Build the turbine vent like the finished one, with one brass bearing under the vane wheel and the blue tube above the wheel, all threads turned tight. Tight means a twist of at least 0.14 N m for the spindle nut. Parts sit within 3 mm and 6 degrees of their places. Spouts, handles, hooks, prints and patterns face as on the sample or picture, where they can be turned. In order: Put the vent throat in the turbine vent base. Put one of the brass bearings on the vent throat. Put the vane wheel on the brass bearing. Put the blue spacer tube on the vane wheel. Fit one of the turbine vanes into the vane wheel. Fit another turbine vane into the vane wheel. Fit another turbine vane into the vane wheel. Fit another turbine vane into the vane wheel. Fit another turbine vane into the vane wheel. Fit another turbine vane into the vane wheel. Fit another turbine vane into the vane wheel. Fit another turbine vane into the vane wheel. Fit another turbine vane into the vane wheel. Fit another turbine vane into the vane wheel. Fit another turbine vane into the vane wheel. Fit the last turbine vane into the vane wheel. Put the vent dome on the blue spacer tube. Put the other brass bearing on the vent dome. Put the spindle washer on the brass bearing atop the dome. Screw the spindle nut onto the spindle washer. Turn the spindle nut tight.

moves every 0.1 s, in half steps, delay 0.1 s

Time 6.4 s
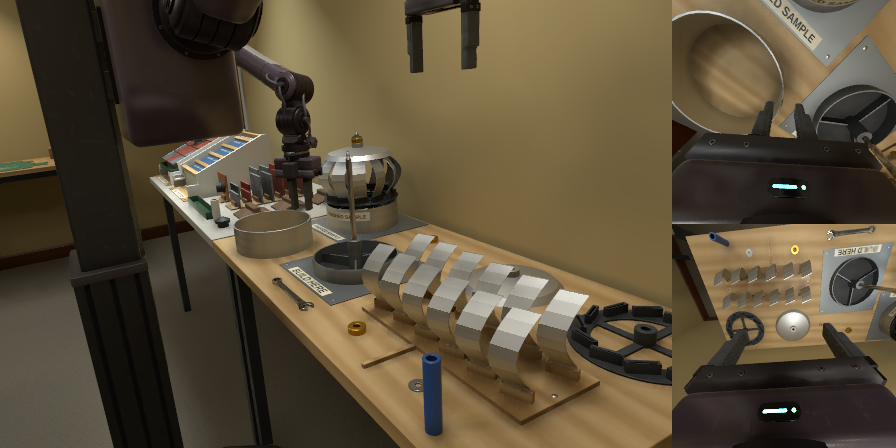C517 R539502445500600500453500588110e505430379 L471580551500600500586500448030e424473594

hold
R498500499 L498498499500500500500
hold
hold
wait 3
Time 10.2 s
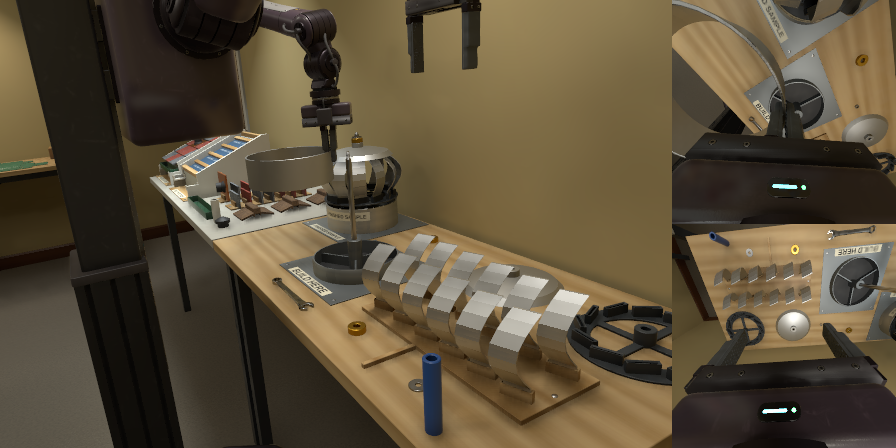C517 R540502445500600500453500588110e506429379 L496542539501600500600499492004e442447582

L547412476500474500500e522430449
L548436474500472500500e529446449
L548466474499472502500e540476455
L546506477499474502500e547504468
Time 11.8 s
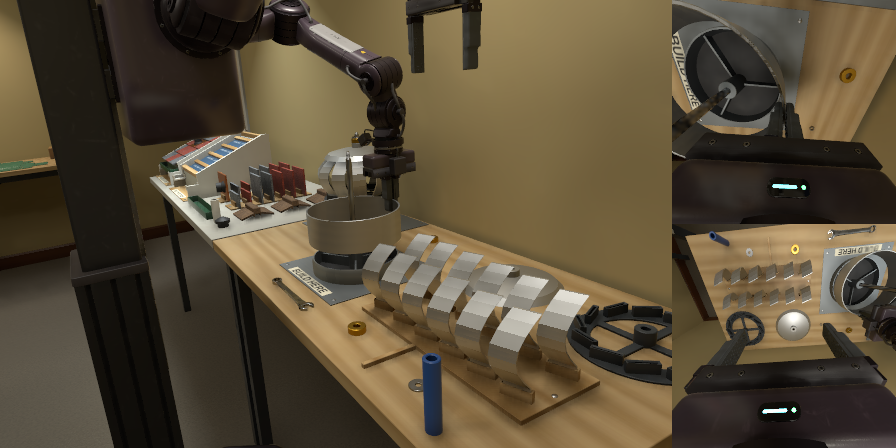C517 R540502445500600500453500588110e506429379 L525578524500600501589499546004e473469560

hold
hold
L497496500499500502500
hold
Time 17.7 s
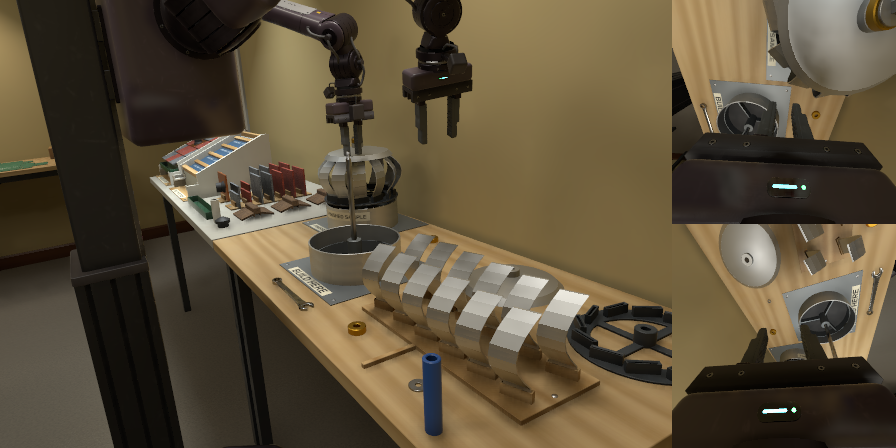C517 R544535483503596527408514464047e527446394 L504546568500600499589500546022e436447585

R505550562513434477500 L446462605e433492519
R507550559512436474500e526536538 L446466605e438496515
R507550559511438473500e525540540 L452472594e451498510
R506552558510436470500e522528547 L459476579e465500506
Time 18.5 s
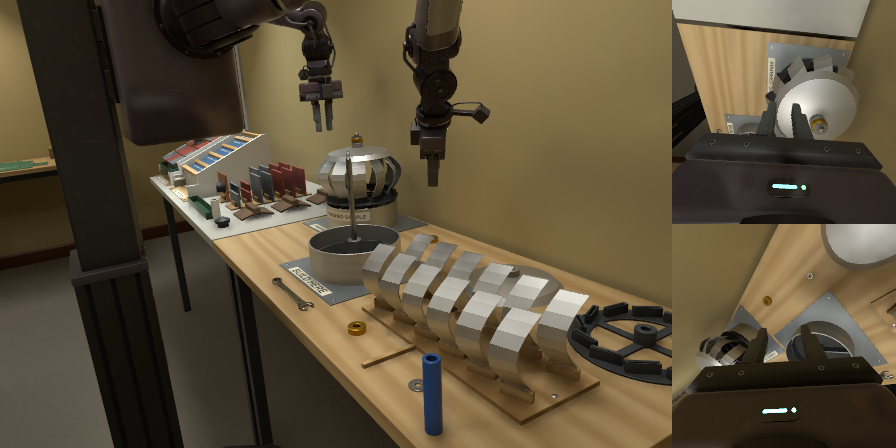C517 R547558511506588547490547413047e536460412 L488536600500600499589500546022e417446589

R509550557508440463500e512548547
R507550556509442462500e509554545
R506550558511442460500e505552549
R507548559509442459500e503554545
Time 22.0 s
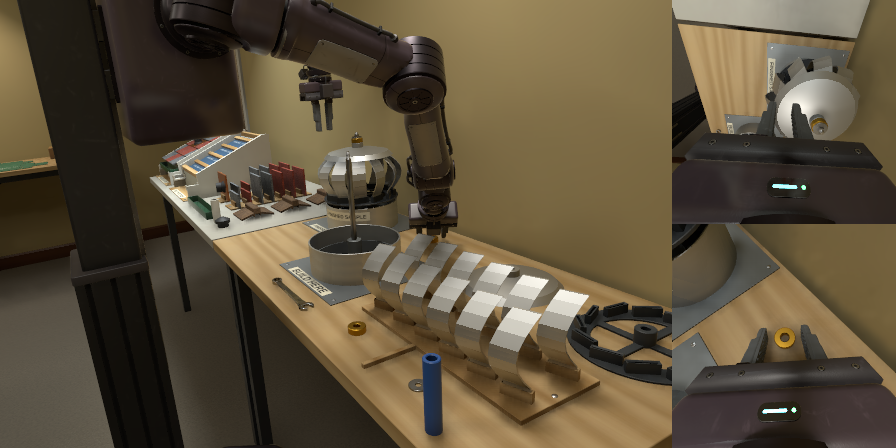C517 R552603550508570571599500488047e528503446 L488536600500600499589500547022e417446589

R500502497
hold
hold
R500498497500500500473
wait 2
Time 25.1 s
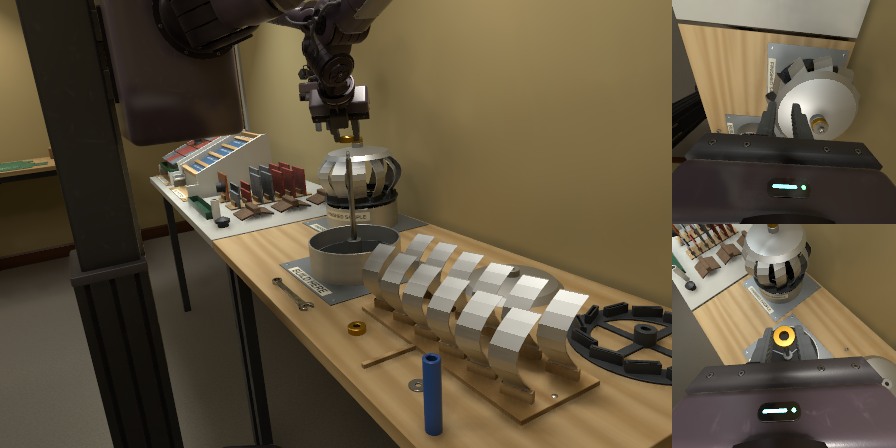C517 R503532514510570571599500487030e534458403 L488536599500600499589500547022e417446589

hold
hold
hold
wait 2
R500510497
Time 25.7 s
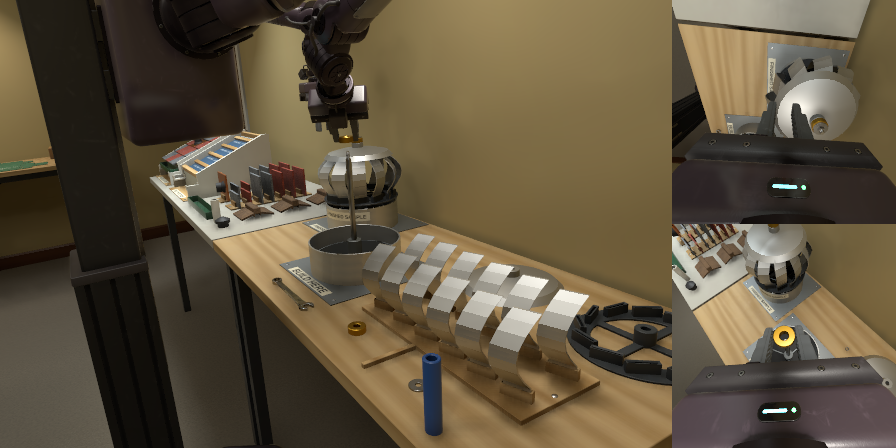C517 R503532514509570571599500487030e534458403 L488536599500600500589500547022e417446589

R500520497
R500524497
R500526497502500501500
R498526496
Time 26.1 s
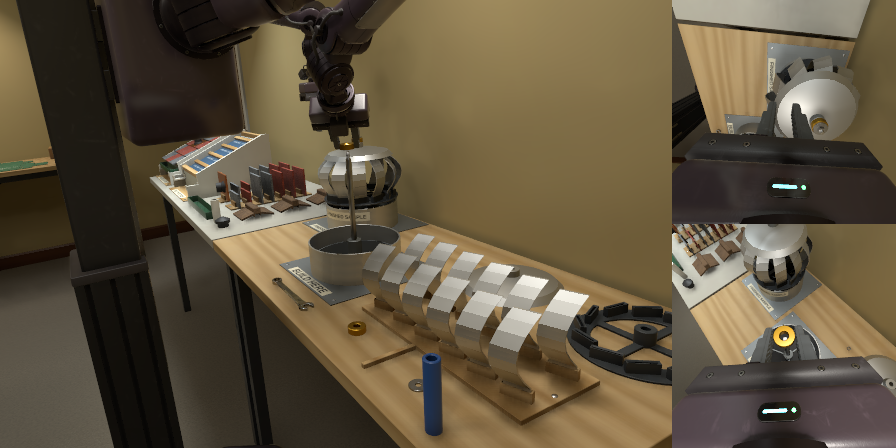C517 R503538514509569571599500487030e535462404 L488536599500600499588500547022e417446589

R498524496
R500522497
R500526497
R500538497e504518508
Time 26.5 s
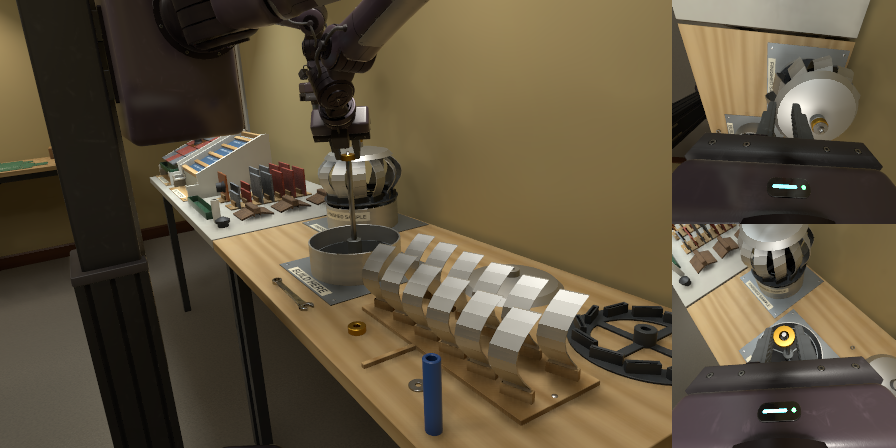C517 R503543514509569572599500487030e535466404 L488536599500600500589500547022e417446589

R498550499
R497560498
R497568498
R497570498
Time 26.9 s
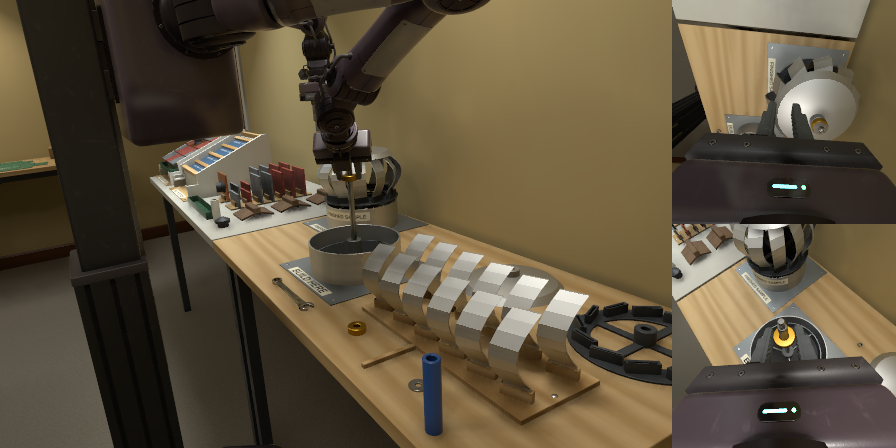C517 R503557514509569572599500487030e536474406 L488536599500600500589500547022e417446589

R497570498e498560503
R497570498e494568495
R497568498e489568494
R497568498e490556503
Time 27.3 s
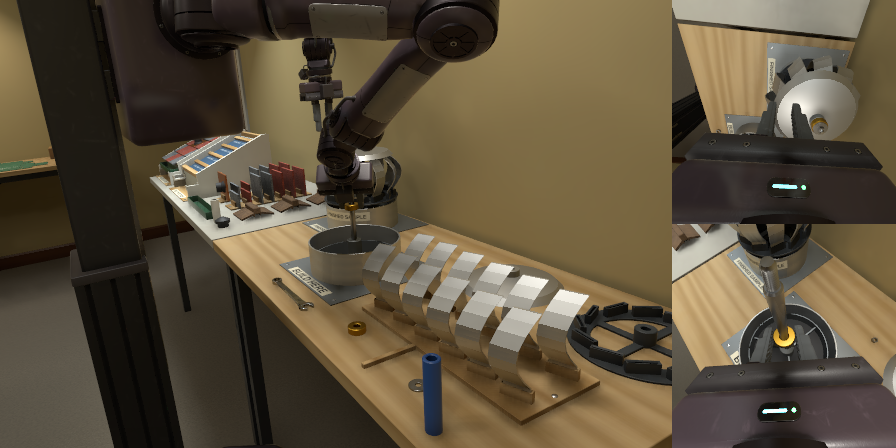C517 R503572514509569571599500487030e535488406 L488536599500600500589500547022e417446589

R497566498e491546511
R497550498e491538505
R497534498e489534494
R497522498499498502500e492522494
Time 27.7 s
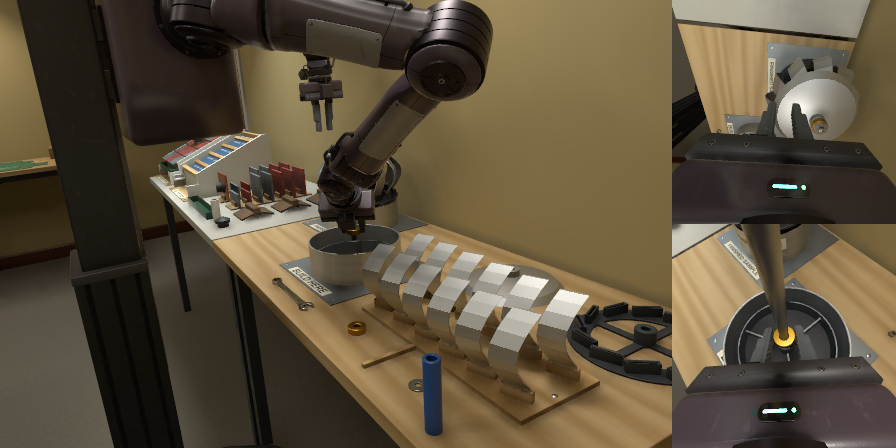C517 R503584514509569571599500487030e533498407 L488536599500600499588500547022e417446589

R497514498
R497506498
hold
hold
R498498499500500500500
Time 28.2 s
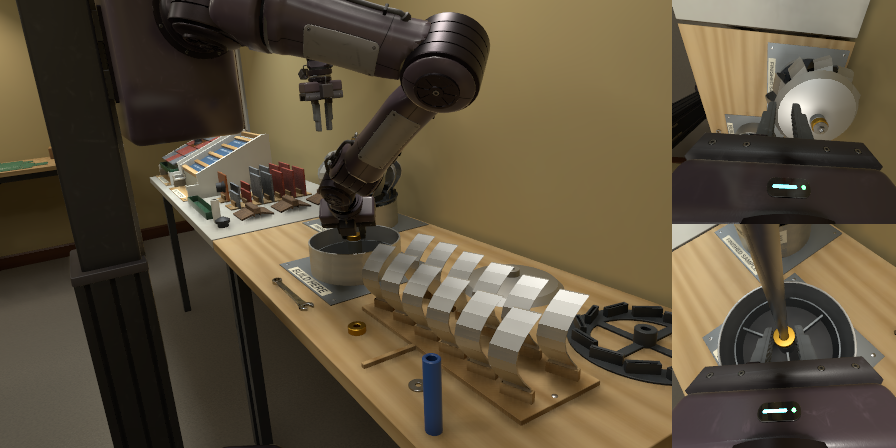C517 R503586514509570571599500488030e532499407 L488536599500600499589500547022e417446589

hold
hold
hold
R498498499500500500516
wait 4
R500500497
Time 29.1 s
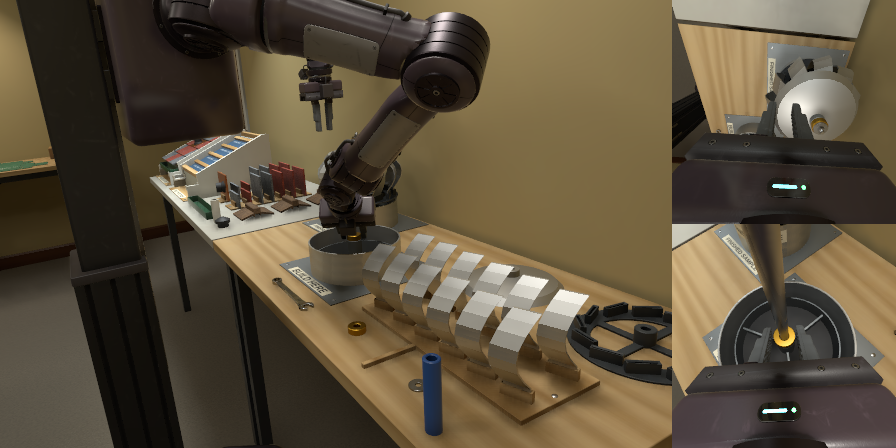C517 R503586514509570571599500488046e532499407 L488536599500600500589500547022e417446589

hold
hold
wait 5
R497492490
R496482476502500501500
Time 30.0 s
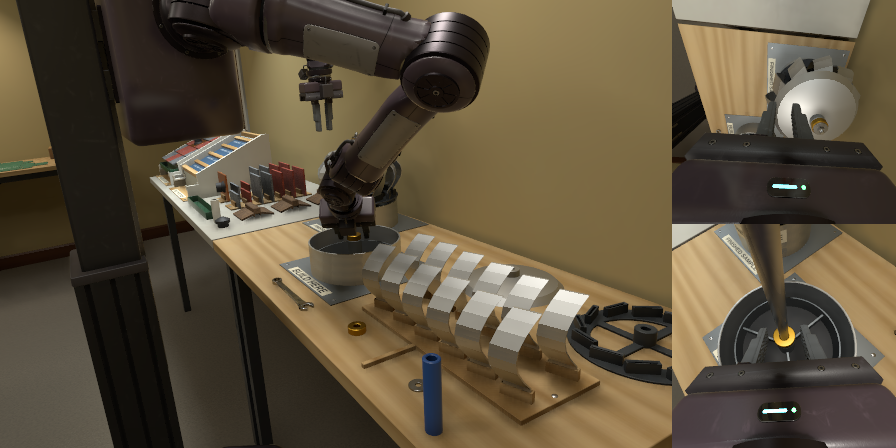C517 R503586514509570571599500488046e532499406 L488536599500600499589500547022e417446589

R496466459500502503500
R499454446499504504500
R517458442498516516500
R537468443494530531482
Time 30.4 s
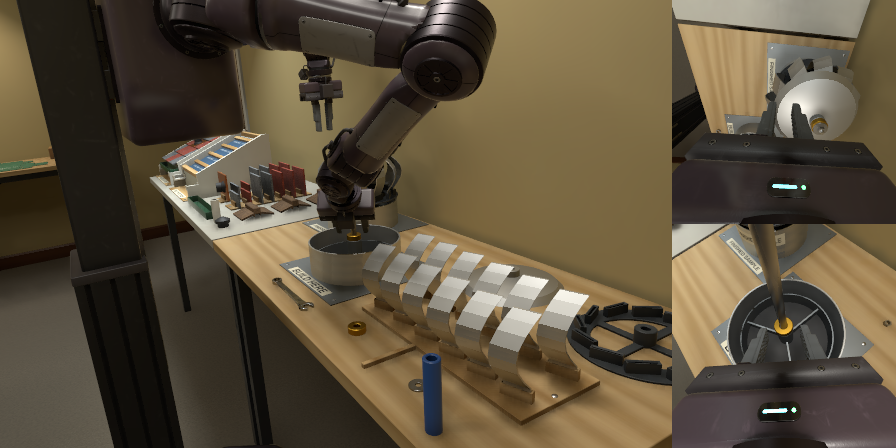C517 R503578504508570571599504484046e530492393 L488536599500600499589500547022e417446589

R551476444491540541500
R559478447490546543500
R560480448488550541500
R559482447488552541500e484468468
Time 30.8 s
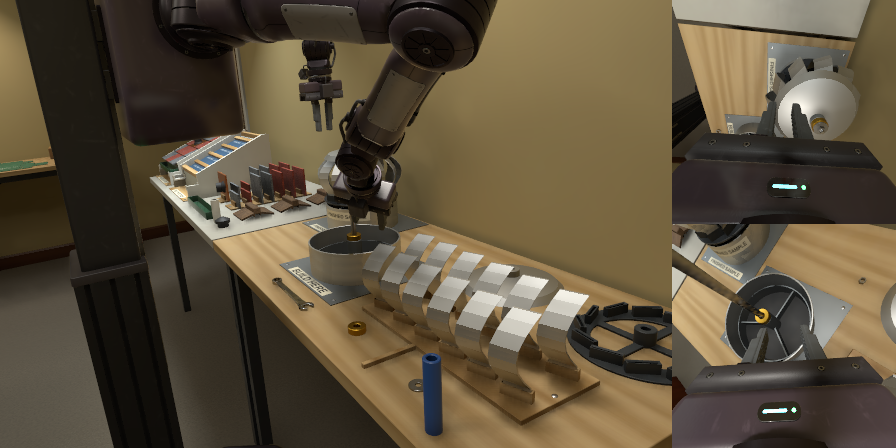C517 R514573493508577563584530454041e525484381 L488536599500600499589501547022e417446589

R560482445488552541500e485470473
R560482445488552539500e486476476
R560486445487554536500e488482483
R560492445487556536500
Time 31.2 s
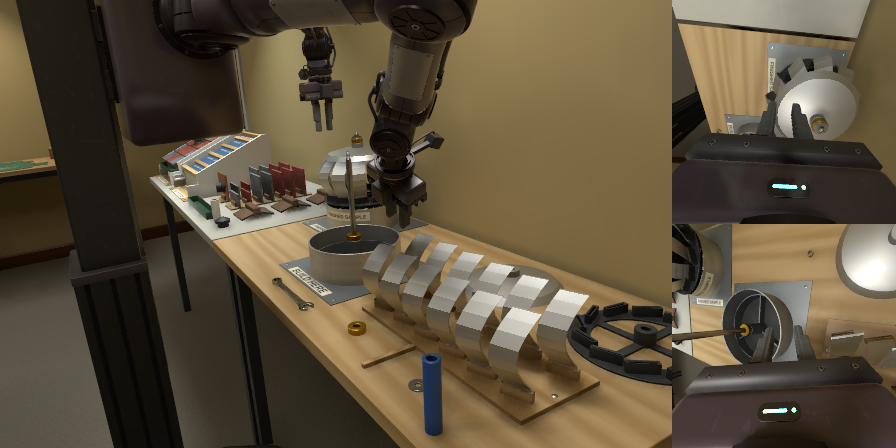C517 R528569481506585553547544424028e522479374 L488536599500600500589500547022e417446590

R559500447487558533500
R560502448488558531500
R559508447488558529500
R559514447486558527500
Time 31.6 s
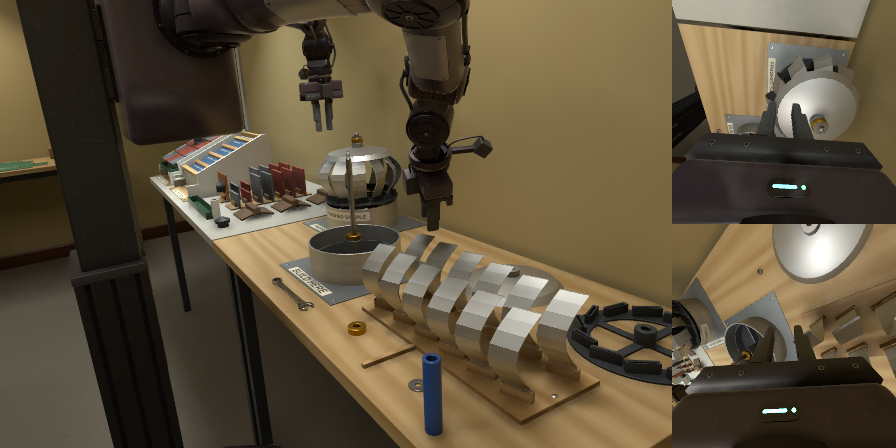C517 R542569469505590543498543410028e520477372 L488536599500600500589500547022e417446590

R557522446486560527500
R559526447486560525500
R557530446486560522500e517498521
R559530447485562519500
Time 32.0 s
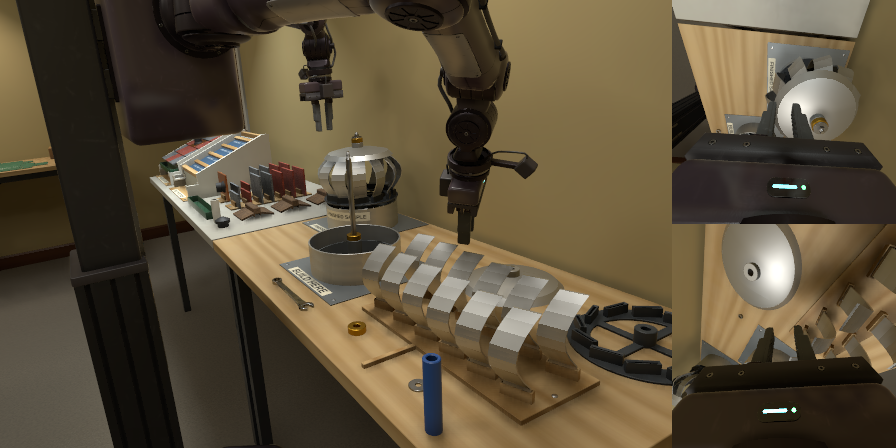C517 R555575457503595531450528418028e522478375 L488536599500600500588500547022e417446589

R560530445487562517500
R557530446485562516500
R557530446485564513500
R559530447486564512500
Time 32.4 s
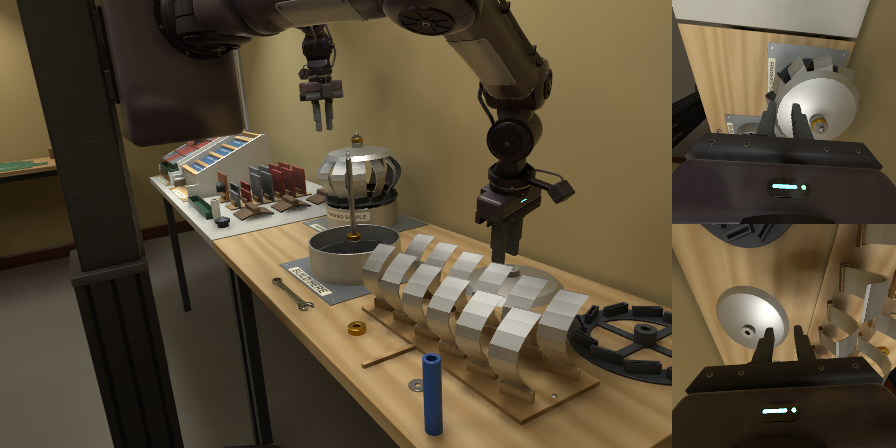C517 R568582445502598519414511450028e526480381 L488536599500600500589500547022e417447589

R557532446484562511500
R558530448484562508500
R554526450485560506500
R547524456486554505500
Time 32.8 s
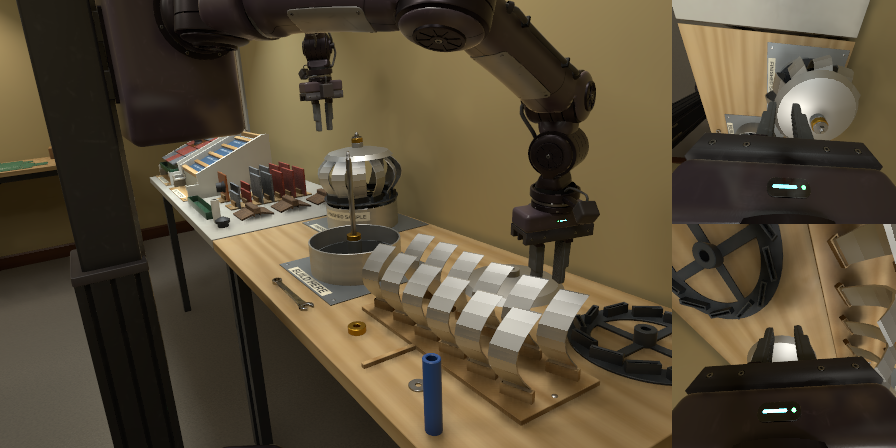C517 R582589433500600507400500495028e530484389 L489536599500600500589500547022e417447589

R534516469492538501500
R519508479493522499500
R507502491496510499500
R500500497
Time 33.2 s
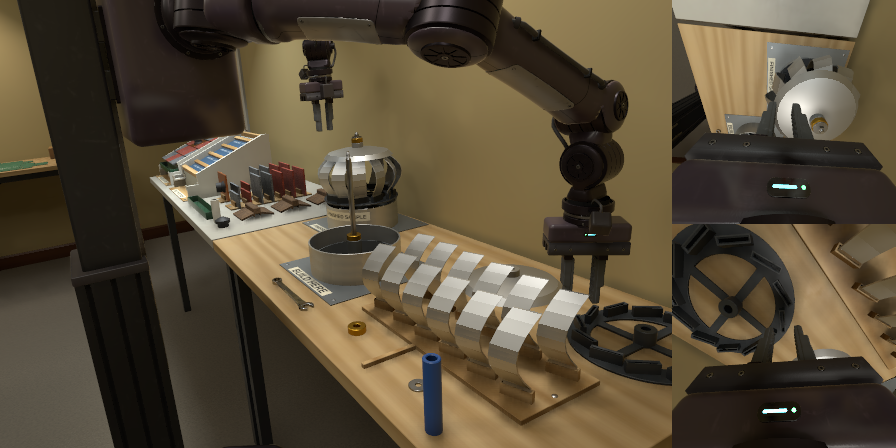C517 R589592427499600500402499521028e532487395 L489536599500600500589500547022e417447589

hold
hold
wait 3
R496498502
hold
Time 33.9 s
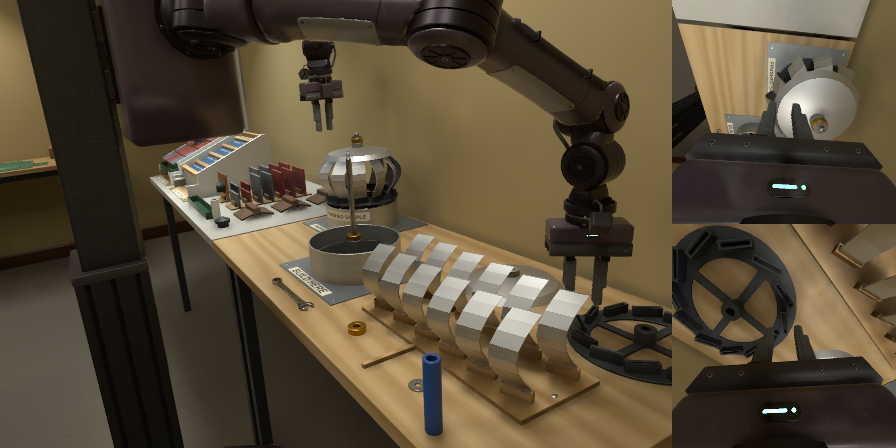C517 R589592427499600500402499521028e532487395 L488536599500600500589500547022e417447589

hold
hold
R497510500
R497526500
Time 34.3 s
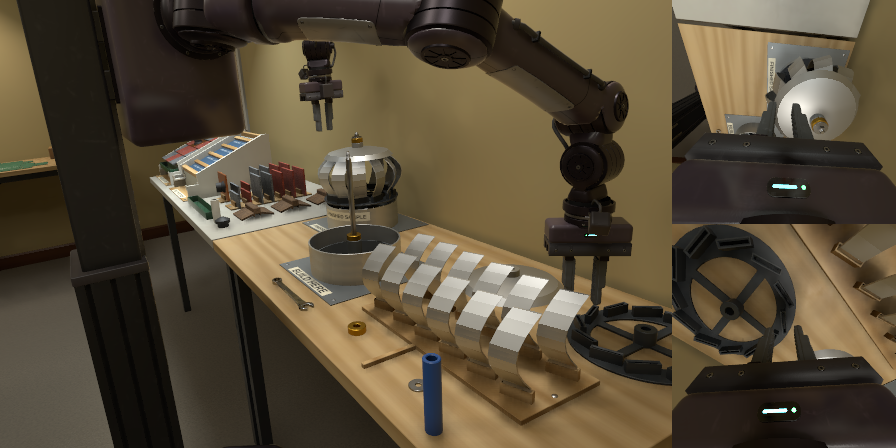C517 R589593428499600500402499521028e532487395 L488536599500600500589500547022e417447589

R496542502e504518528
R496548502501502498500
R497536500
R498520499
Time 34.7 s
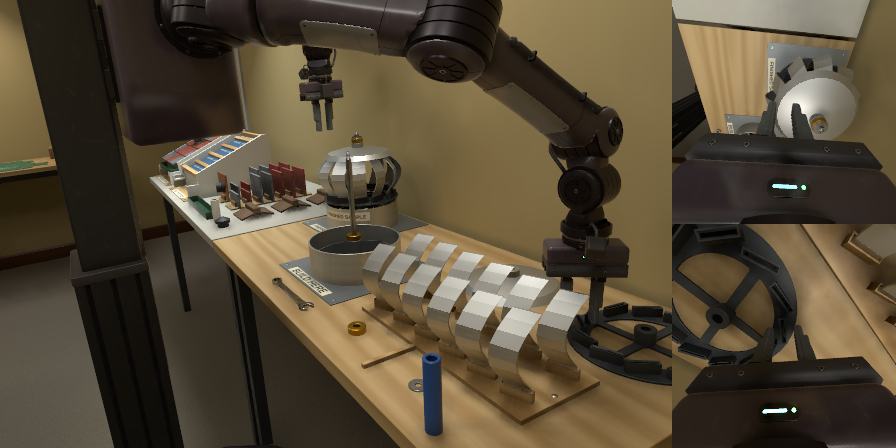C517 R588603428500600500402500522028e533492399 L489536599500600500589500547022e417446589

R498506499
hold
hold
R497498500500500500472
hold
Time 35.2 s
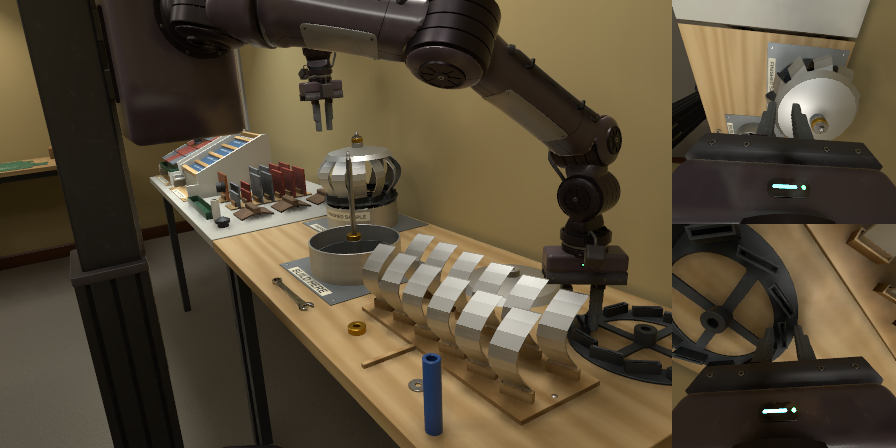C517 R589604428500600501402500522028e533492400 L488536599500600500588500547022e417446590

hold
hold
hold
hold
hold
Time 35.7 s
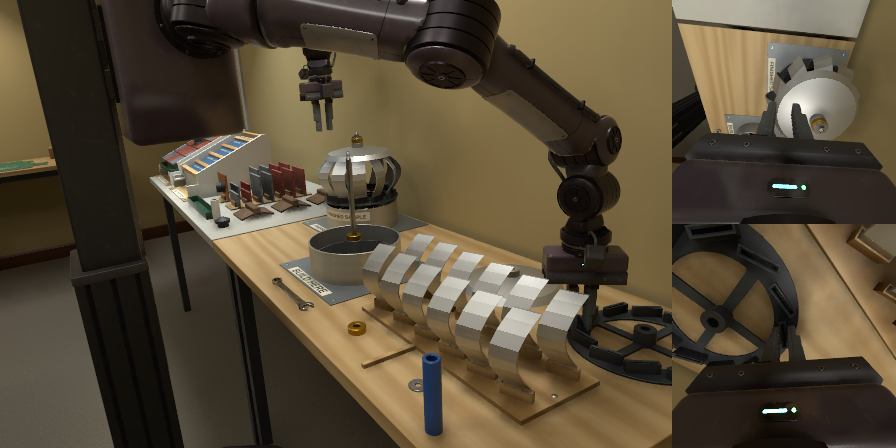C517 R589604428500600501402500522009e533492400 L488536599500600500589500547022e417446589

hold
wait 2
R497486498
R494472501
R487450510498496499500
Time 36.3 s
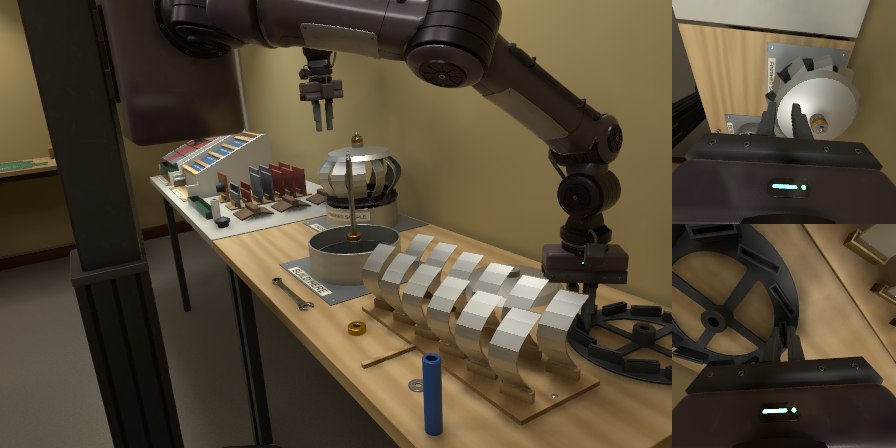C517 R588602428499600501402499522009e532491398 L489536599500600500589501547022e417446589

R473430519498492499500
R457414530500488497500
R443406537500484497500
R438406541498482499500
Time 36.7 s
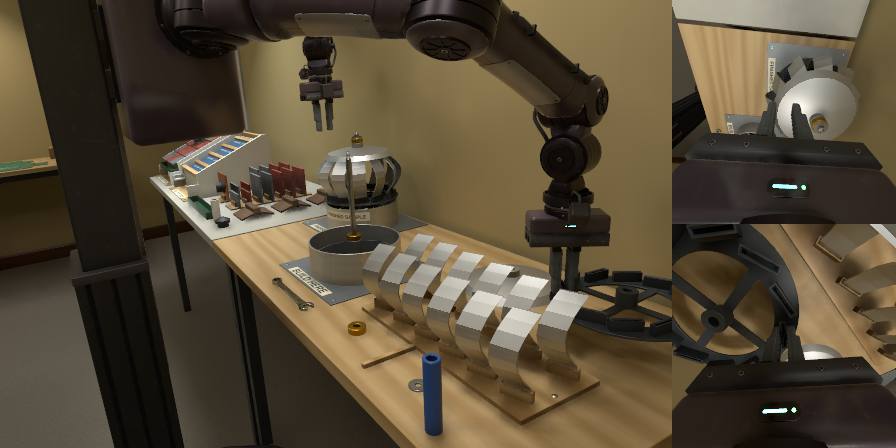C517 R580585434500600501401500513009e530483388 L489536599500600500589500547022e417446590

R437408545500482500500e497462485
R431416550500480500500
R422426556500478500500
R413438559498476499500e507464511 Le507500498
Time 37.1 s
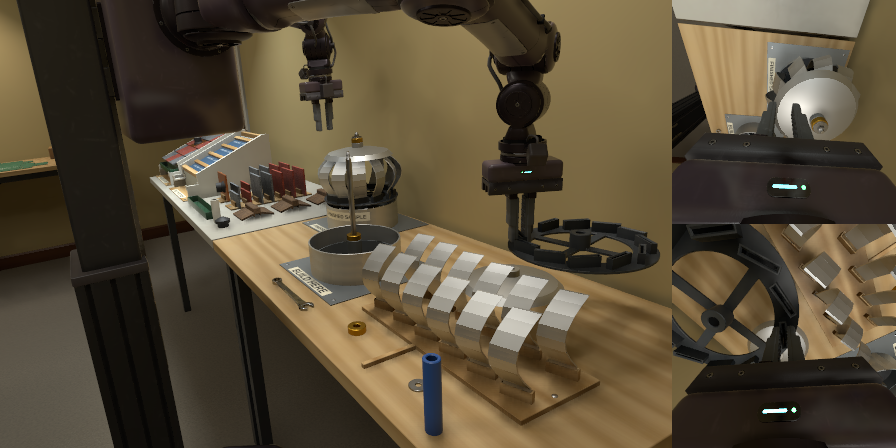C517 R564567445500600501400500498009e528476384 L489536599500600500589501547022e417446590

R411444563498474499500e512444524
R411448563500474500500e513436535
R408448563500474500500e513434545
R408448563500474500500e512442553
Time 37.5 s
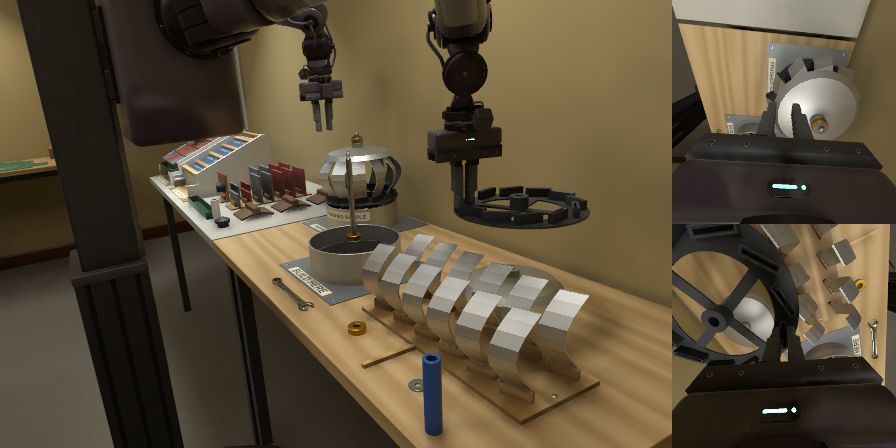C517 R545555459499600500402499479009e530463390 L489536599500600500589500547022e417446589

R409450561498474499500e512446557
R409450561501474498500e507446566
R408450563501474498500e506452571
R408450563500474500500e500444578
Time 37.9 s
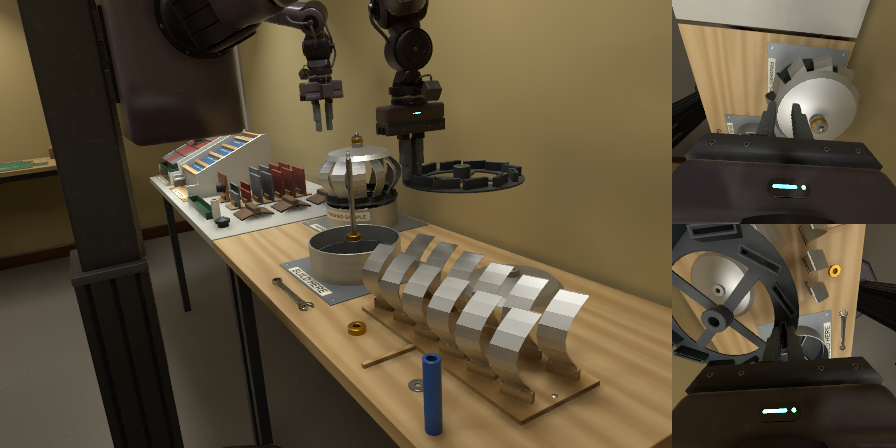C517 R525545472500600500408500460009e532451403 L488536599500600500589500547022e417446589

R409450561500474500500e492442582
R410456564501474498500e489454585
R407464565501474498500e490468591
R404474565501474498500e487478599
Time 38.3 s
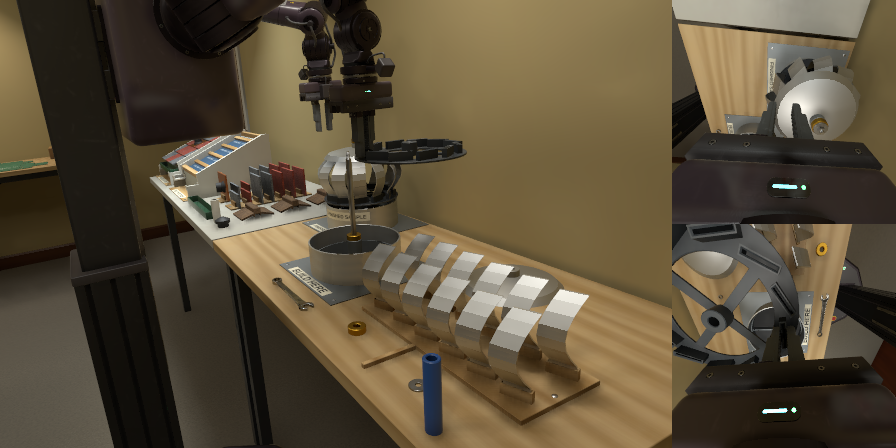C517 R505536487499600499418499443009e530441422 L488536599500600500589500547022e417446589

R404486565503474500500e480484601
R415492558503476500500e476490590
R430492547501480498500e477494576
R451494530501486498500e481496551
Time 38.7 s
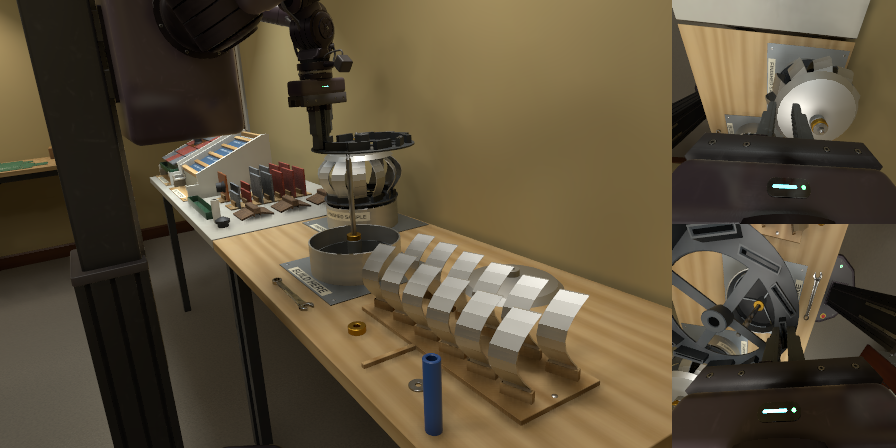C517 R486534500499600499430499429009e525438442 L488536600500600499588501547022e417446589

R472496516503492500500e487498530
R489496504
R498496499
hold
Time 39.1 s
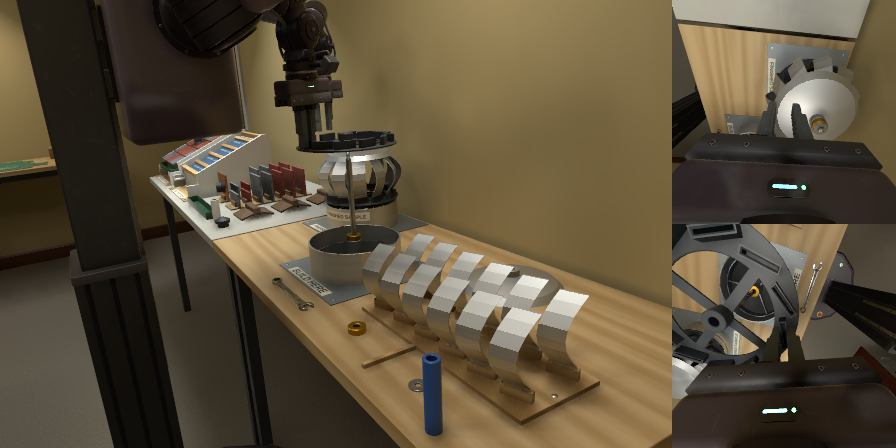C517 R483534502499600500432499426009e524438445 L488536599500600500589500547022e417446589

hold
R498498499501500496500
hold
R500496497
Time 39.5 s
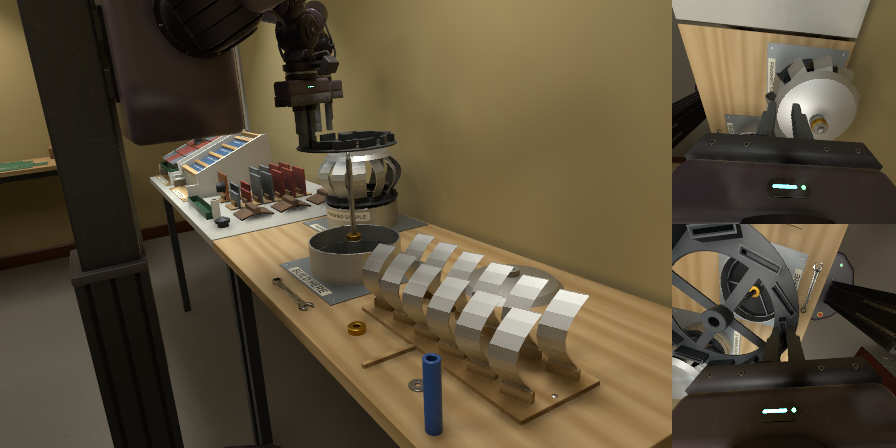C517 R483534503500600500432499426009e523438446 L488536599500600499589500547022e417446589

hold
hold
R501498496
R502498494
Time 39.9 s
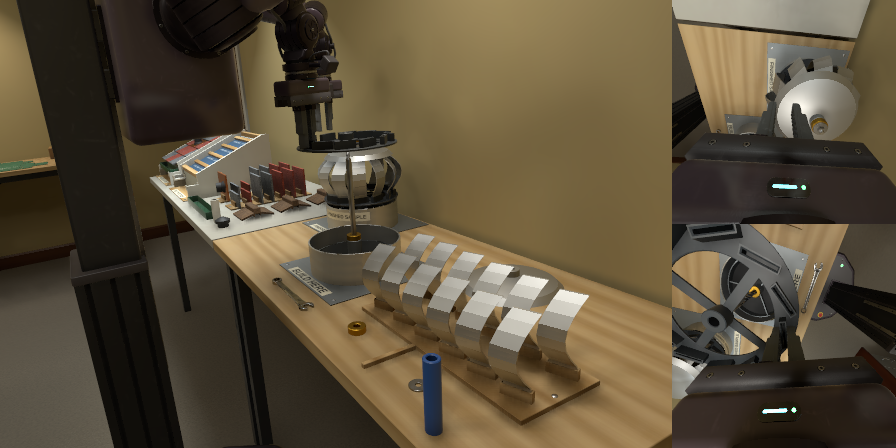C517 R483534502500600500432499426009e523438446 L488536599500600500588500547022e417446589

hold
hold
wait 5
R498506499504500498500
R497516500
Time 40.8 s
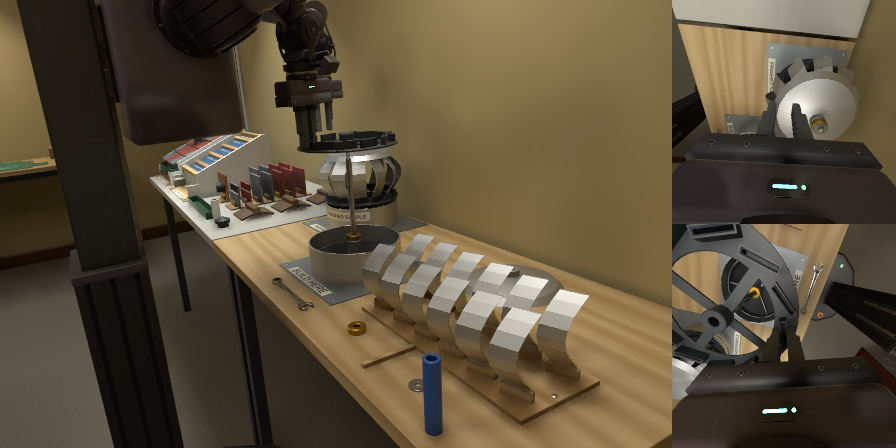C517 R483534502500600500432500426009e524438445 L488536599500600499589500547022e417446589

R498520499502500497500
R500522497
R500522497
R500522497
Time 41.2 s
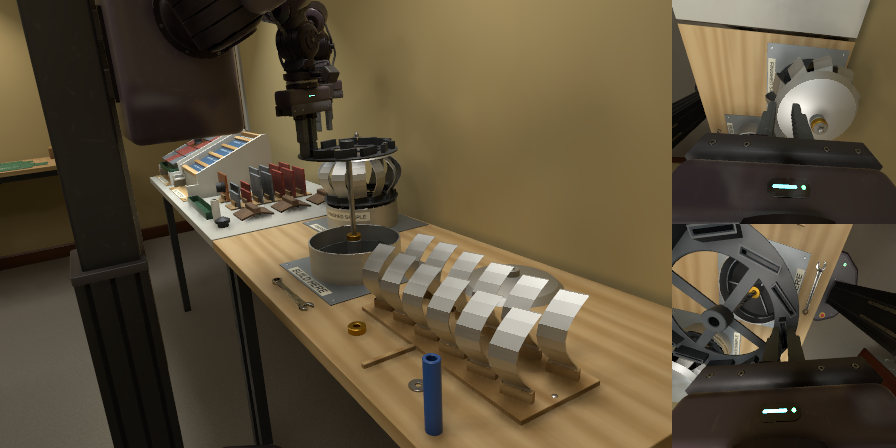C517 R483539502500600501433501426009e525441448 L488536599500600499589500547022e417446589

R500526497
R500532497
R500548497
R498562499e504532524
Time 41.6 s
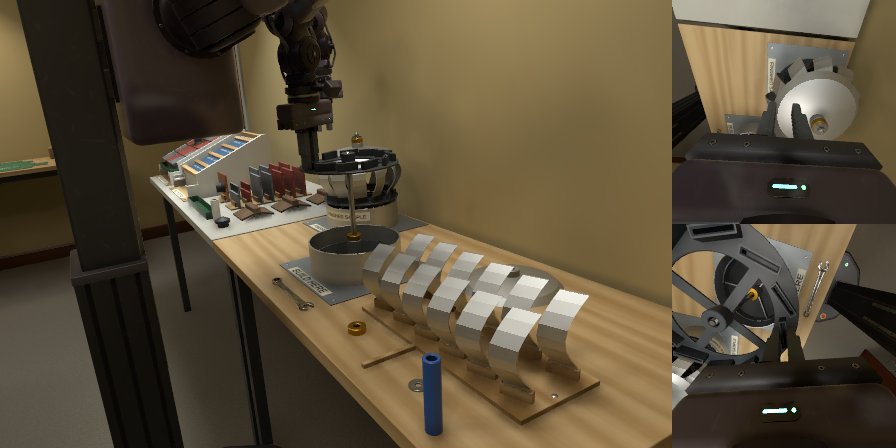C517 R483547502500600501433501426009e526446451 L488536599500600500589500547022e417446589

R498568499e503536525
R500568497e500538526
R500570497e502542524
R500570497e500544523
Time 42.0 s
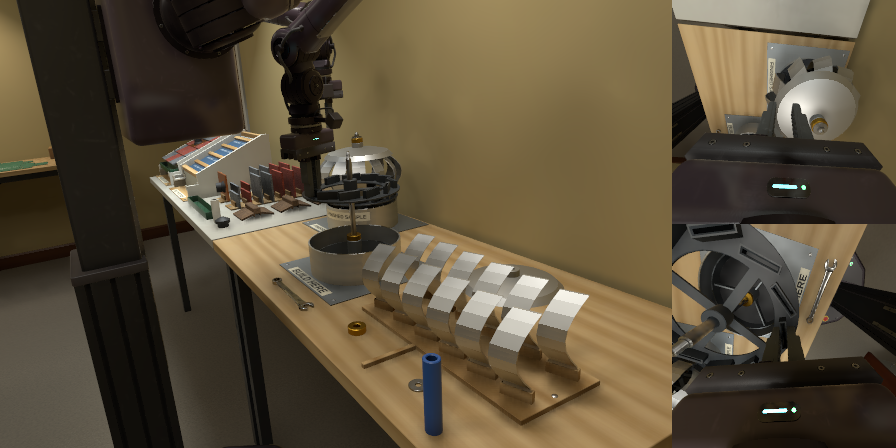C517 R483563502500600501433501426009e526456457 L488536599500600500588500547022e417446589

R500568497e497546523
R500566497502500497500e497544520
R498550499e499534514
R500534497e497524510
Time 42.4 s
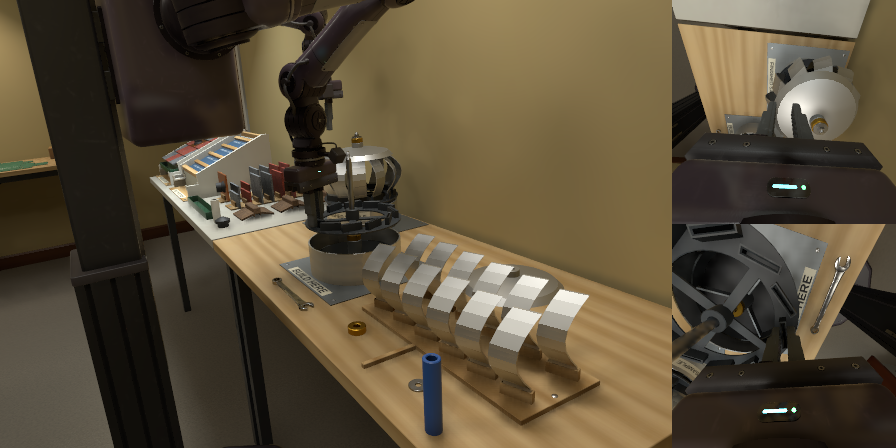C517 R483579502500600501433501426009e526465461 L488536599500600499588500547022e417446589

R500522497e497514508
R500514497e499510504
Re502504501
Le504502501
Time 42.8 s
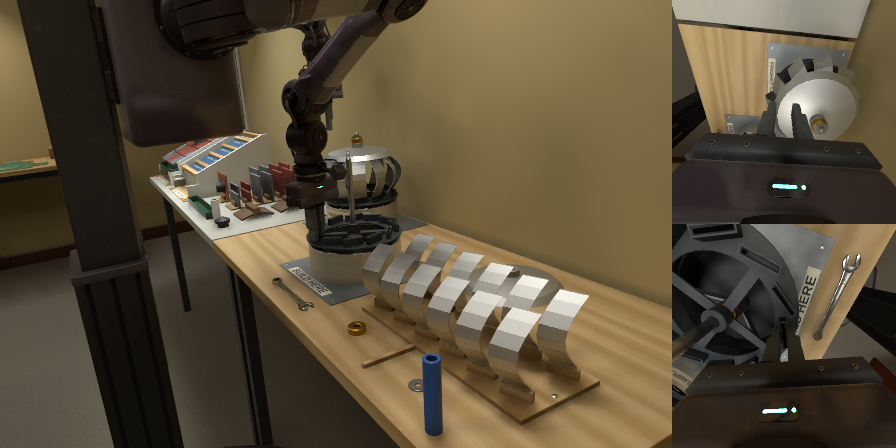C517 R483583502501600501433501426009e525468462 L488536599500600500589500547022e417445589

Re500502500
hold
R500500497500500503515
hold
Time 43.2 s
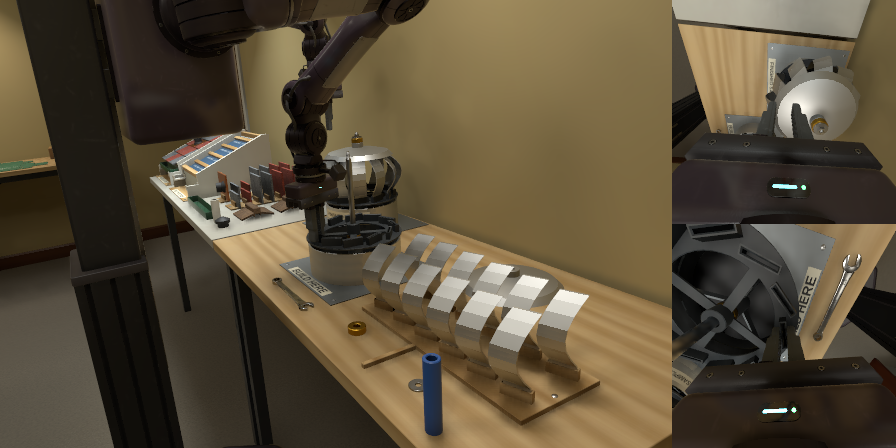C517 R483583502500600502433501426009e526468461 L488536599500600499589500547022e417446589

R500502497500500500500
hold
hold
R498498499
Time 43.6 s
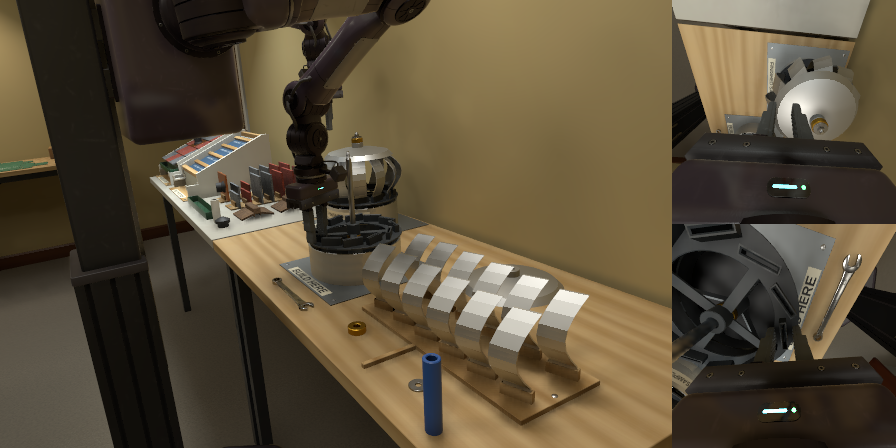C517 R483584502500600501433501426024e526468462 L488536599500600499589500547022e417446589

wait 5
R498498499
hold
hold
hold
R500492497
R498484496
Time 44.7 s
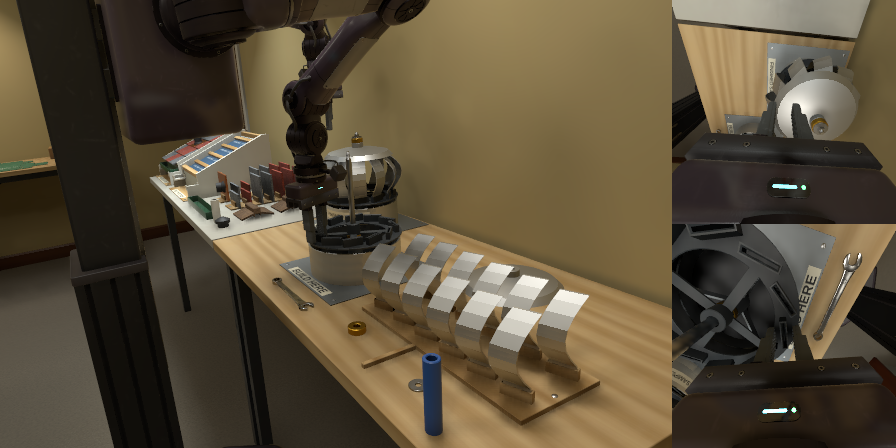C517 R483584503500600501433501426024e526468462 L488536599500600499589500547022e417446589

R498474496501500498500e500478497
R498468496e497474498
R498472496
R499480494
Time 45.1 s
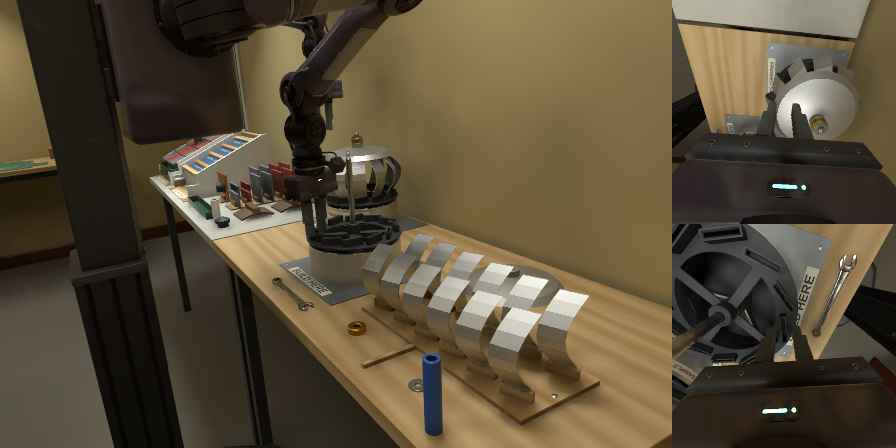C517 R483578502501600502433502426024e525463460 L488536599500600499588501547022e417447589

hold
R500496497
hold
hold
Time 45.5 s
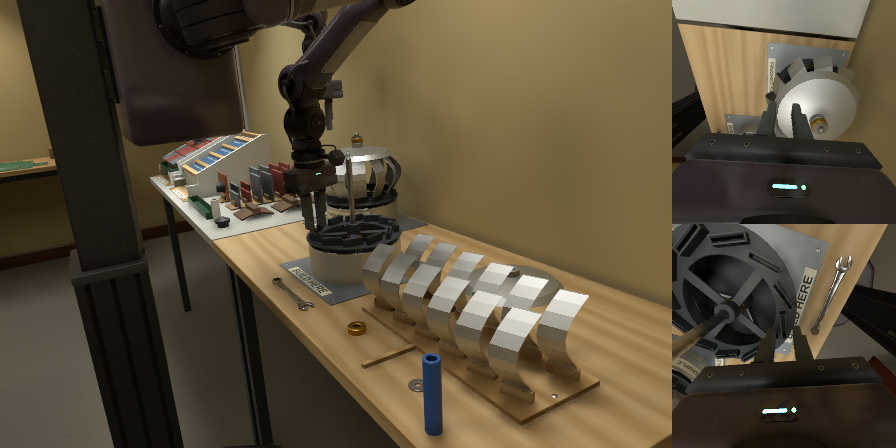C517 R483576502501600502433502426024e526462460 L488536599500600499589500547022e417446589

hold
R498490499e496492505 L498488496e504492501
R498476499e498476503 L498474496e504476501
R500460497501500498500e499464502 L500458497e506462499
R498450496e501456498 L498448496e504456498
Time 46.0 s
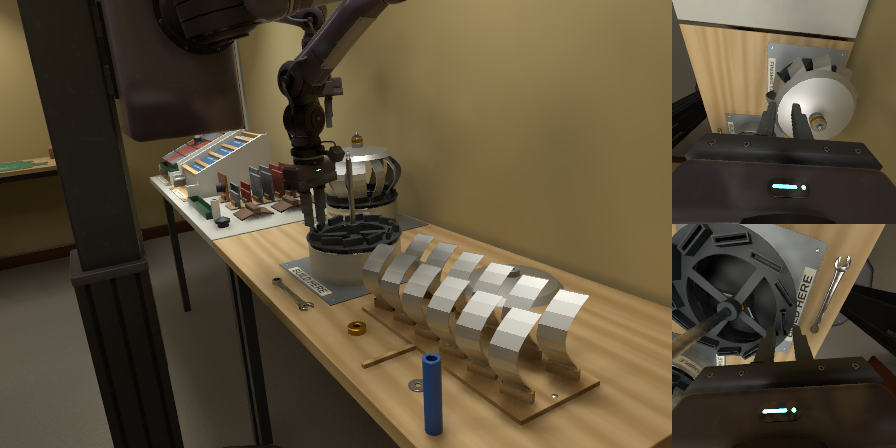C517 R483572502501600502433502426024e526457460 L488532599500600499589500547022e417442589

R498448496e501454498 L498448496e504456498
R500454497e500458500 L498454496e506458499
R501458498e500460500 L498458499e506460499
R500462497e499464502 L498460499e506462499
